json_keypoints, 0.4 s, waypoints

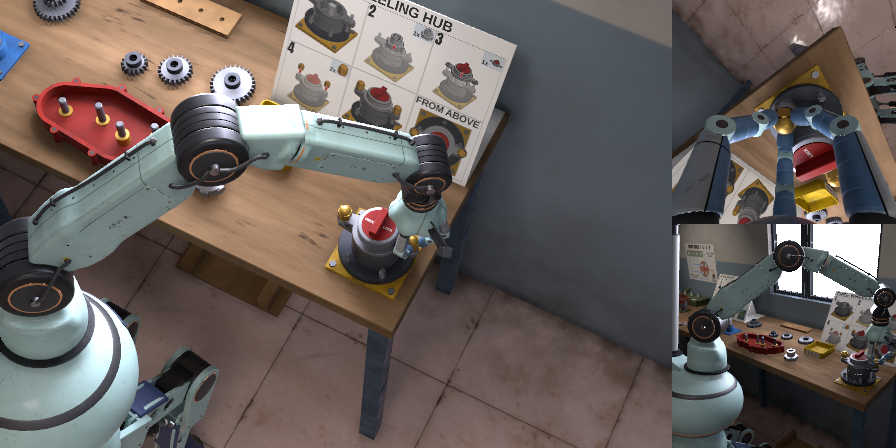R 399 -433 113, -1 0 -100, -49 87 1, 16, tips 0 -16 145, 15 8 145, -13 9 145. Base. Camera -426 -791 1834, 40 25 -88, 54 -84 1
{"arm": {"points": [400.1, -433.8, 232.8, 408.1, -449.0, 112.7, 390.5, -417.5, 113.0], "thumb": [0.0, -15.6, 144.6], "index": [14.8, 7.7, 145.0], "middle": [-12.8, 9.2, 144.8]}, "base": [0.0, 0.0, 0.000]}

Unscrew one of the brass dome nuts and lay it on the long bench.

{"arm": {"points": [400.2, -433.9, 238.8, 407.8, -453.1, 118.7, 390.9, -413.4, 119.0], "thumb": [0.0, -18.8, 144.7], "index": [18.2, 9.4, 145.5], "middle": [-16.0, 10.5, 145.1]}, "base": [0.2, -0.3, 0.000]}
